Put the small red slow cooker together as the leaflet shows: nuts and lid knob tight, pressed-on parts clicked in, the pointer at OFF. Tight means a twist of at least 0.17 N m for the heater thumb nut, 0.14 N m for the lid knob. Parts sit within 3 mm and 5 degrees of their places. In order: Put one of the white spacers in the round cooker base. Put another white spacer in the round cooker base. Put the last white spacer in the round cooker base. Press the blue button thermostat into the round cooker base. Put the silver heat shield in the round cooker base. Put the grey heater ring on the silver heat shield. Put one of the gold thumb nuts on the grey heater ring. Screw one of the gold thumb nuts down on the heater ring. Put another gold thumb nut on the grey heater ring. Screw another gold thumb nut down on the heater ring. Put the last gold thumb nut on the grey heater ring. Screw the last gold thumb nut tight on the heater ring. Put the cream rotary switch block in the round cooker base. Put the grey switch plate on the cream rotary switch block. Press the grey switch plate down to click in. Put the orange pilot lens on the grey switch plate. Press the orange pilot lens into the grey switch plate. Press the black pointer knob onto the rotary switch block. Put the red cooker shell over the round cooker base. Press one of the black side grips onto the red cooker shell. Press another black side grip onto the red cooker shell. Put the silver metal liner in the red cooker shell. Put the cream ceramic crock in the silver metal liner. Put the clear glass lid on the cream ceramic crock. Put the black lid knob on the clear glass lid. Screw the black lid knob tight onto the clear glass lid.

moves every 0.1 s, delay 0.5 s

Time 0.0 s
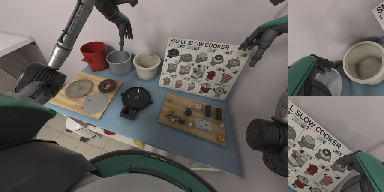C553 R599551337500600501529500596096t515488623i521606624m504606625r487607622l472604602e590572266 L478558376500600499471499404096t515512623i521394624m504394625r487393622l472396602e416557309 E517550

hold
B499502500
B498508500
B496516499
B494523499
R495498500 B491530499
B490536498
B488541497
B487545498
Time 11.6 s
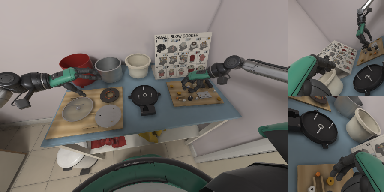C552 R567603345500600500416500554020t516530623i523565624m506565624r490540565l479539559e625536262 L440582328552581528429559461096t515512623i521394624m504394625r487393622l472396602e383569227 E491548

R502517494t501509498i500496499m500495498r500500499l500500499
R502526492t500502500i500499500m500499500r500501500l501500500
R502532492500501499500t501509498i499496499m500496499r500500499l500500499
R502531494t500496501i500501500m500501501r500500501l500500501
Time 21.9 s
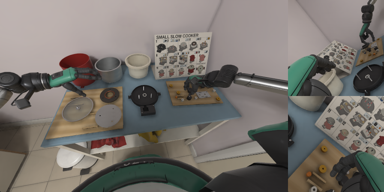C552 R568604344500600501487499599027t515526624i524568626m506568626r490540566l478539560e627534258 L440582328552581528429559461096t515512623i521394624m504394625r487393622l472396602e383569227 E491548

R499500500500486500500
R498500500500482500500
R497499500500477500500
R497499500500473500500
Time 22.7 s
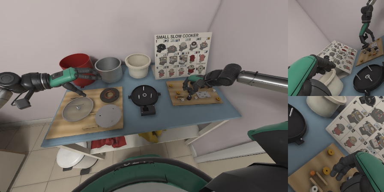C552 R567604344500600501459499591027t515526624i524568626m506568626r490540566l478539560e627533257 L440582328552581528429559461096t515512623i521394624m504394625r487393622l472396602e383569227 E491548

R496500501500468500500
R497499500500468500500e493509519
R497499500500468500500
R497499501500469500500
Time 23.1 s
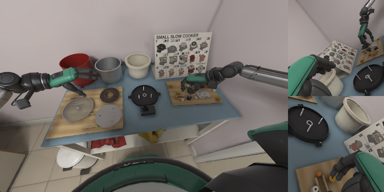C552 R565603344500600501423499564027t515526624i524568626m506568626r490540566l478539560e626535260 L440582328552581528429559461096t515512623i521394624m504394625r487393622l472396602e383569227 E491548

R497501500500471500500
R497499501500473500500
R498499501500477500500
R498499501500482500500
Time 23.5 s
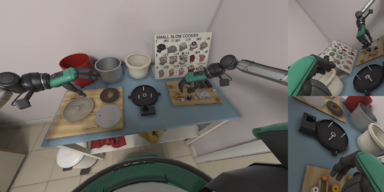C552 R564603345499600501402499522027t515526624i524568626m506568626r490540566l478539560e623540268 L440582328552581528429559461096t515512623i521394624m504394625r487393622l472396602e383569227 E491548

R499500500500487500500
R499500500500491500500
hold
hold
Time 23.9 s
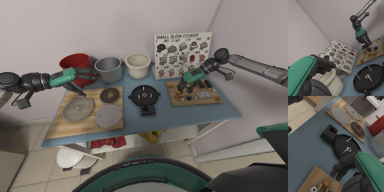C552 R563603345499600501402499482027t515526624i524568626m506568626r490540566l478539560e618545277 L440582328552581528429559461096t515512623i521394624m504394625r487393622l472396602e383569227 E491548

hold
R503511496500500499500t500499500i500499500m500499500e502498498
R505523493t500504499i499497499m500497499l501500499
R506531493t500501500i500498500m500498500l501500500
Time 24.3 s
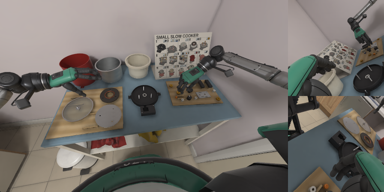C552 R562603345498600501405499468027t515526624i524568626m506568626r490540566l478539560e616546280 L440582328552581528429559461096t515512623i521394624m504394625r487393622l472396602e383569227 E491548

R505534494t500501500m500499500
R502529496t501506499i500496499m500497499r500500498l500500499
R501521498t500500501i500499500m500499500r500500501l500499500
R500511499t500504499i499498499m500497499r500500499l500500499
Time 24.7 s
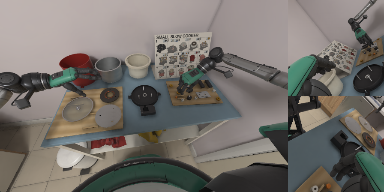C552 R563608343499600501405500468026t515526624i524567625m506567625r490540566l478539559e616546279 L440582328552581528429559461096t515512623i521394624m504394625r487393622l472396602e383569227 E491548

Rt500498501i500502501m500502501r500500501l500500501
Rt499497501
hold
Rt500500501i500497500m500497500
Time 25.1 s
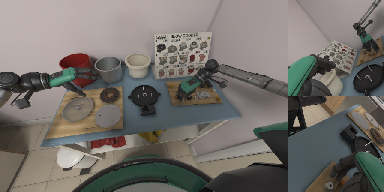C552 R564620342500600501405500468018t515530624i524563625m506564625r490540565l479539559e615549279 L440581328552581528429559461096t515512623i521394624m504394625r487393622l472396602e383569227 E491548

Rt500503501i500494500m500494500
Ri500494500
Rt500504500i500494500m500494500
Rt500506500i500494500m500494500
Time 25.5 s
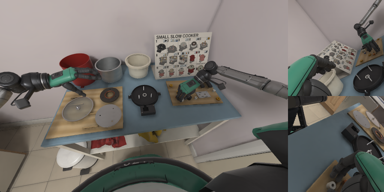C552 R564620342500600501405500468021t515530624i524565626m506566626r490540566l479539560e616549279 L440582328552581528429559462096t515512623i521394624m504394625r487393622l472396602e383569227 E491548

Ri500494500m500494500
Rt500502499i500493499m500496499
Rt500507497i499497498m500497498l500500499
Rt501513496i498496498m499495497r500500497l500500497
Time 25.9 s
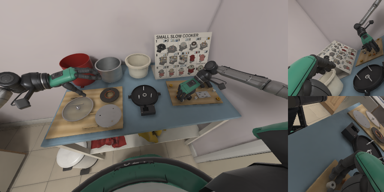C552 R565620342500600502405501468012t515532625i524559626m506560626r490540566l479539560e616549279 L440582328552581528429559462096t515512623i521394624m504394625r487393622l472396602e383569227 E491548

Rt502518495i498496498m499494497l501500497
Ri499495498r500500497
Ri499494497m500494497r500500497l501501498
Rl501500498
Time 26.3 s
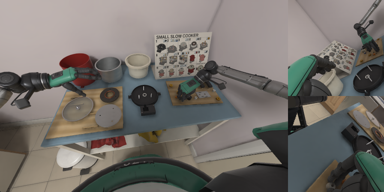C552 R565620342500600502405501468008t515531625i524553626m507556626r490540566l479539559e616549279 L440582328552581528429559462096t515512623i521394624m504394625r487393622l472396602e383569227 E491548

Rr500500497l500500498
Rt501515495r500500497l500500498
R500500500
Rr500501497l500501498
hold
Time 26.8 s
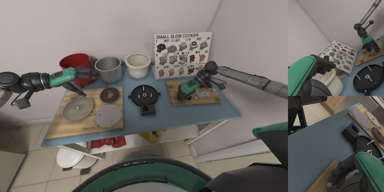C552 R565620342500600501405500468006t515534624i524554625m506556625r490540561l479540555e615549279 L440581328552581528429559461096t515512623i521394624m504394625r487393622l472396602e383569227 E491548

hold
R500500500m499493497r499501499l500501499
hold
hold
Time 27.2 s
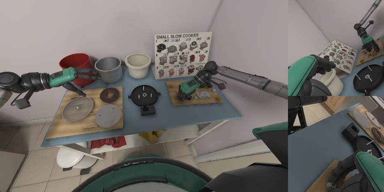C552 R565620342500600501405500468006t515534624i524555625m507556625r491540558l479540553e616549279 L440582328552581528429559461096t515512623i521394624m504394625r487393622l472396602e383569227 E491548

Rr500502499
Rt501513496r500501499
Rt501506498i499497499m500497498
R499502500t500499500i500501500m500501500r500499500
hold
Rt500499500i500502500m500502500
Rt500499500i500502500m500502500
Rt500497500i500503500m500504500
Rt500491500i500511500m500511500r500499504l500499501
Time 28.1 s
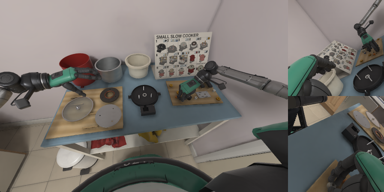C552 R565620342500600501405500468007t515534624i524555625m506557625r490543556l478542551e615549279 L440581328552581528429559461096t515512623i521394624m504394625r487393622l472396602e383569227 E491548

Rt500490500i500510500m500509500l501498506
Rt499490500r500499507
R500500501m500501500l500499502
Rr500500504l500500502
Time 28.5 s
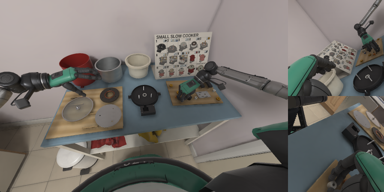C552 R565621342500600501405500468011t515532624i524557625m506559625r490542556l478542551e615550279 L440582328552581528429559461096t515512623i521394624m504394625r487393622l472396602e383569227 E491548

Rt498497500r500500502
Rt498498500r500500502
R500499500t498500500l500500502
Rt498501500
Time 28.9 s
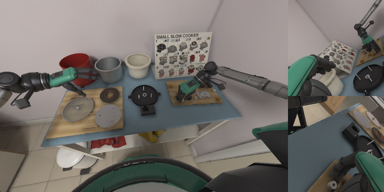C552 R565621342500600501405500468030t516523624i524568625m506568625r490540562l479539557e615550279 L440581328552581528429559461096t515512623i521394624m504394625r487393622l472396602e383569227 E491548

Rt498502500
R500493500t499503500
R500483500
R498473503t501503500
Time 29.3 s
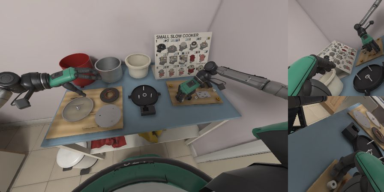C552 R564621342500600501405500468033t515520624i524568625m506568625r490540566l478539558e615550279 L440582328552581528429559461096t515512623i521394624m504394625r487393622l472396602e383569227 E491548

R495465506t501503500
R494467506t501502500
R495476505
R497486503
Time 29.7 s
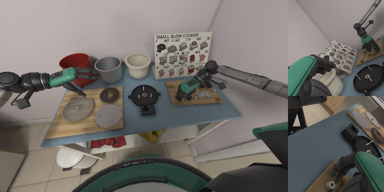C552 R564617342500600501405500468030t514523624i524568625m506568625r490540566l478539559e616549279 L440582328552581528429559461096t515512623i521394624m504394625r487393622l472396602e383569227 E491548

hold
hold
R501501500
R503511497t501501500
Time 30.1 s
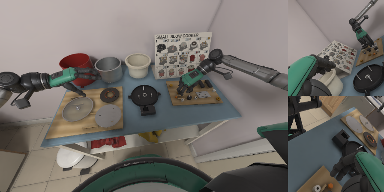C552 R562604344499600501405500468027t515526624i524568625m506568625r490540566l478539559e616546280 L440582328552581528429559461096t515512623i521394624m504394625r487393622l472396602e383569227 E491548

R504522494t501506499i499498500m500497499r500500499l501500499
R505531494t501500500i499500500m501500500r500500501l501500500
R504534495t500505499i500498499m500498499r500500499
R502529496t500499501i500499501m500499501r500500501
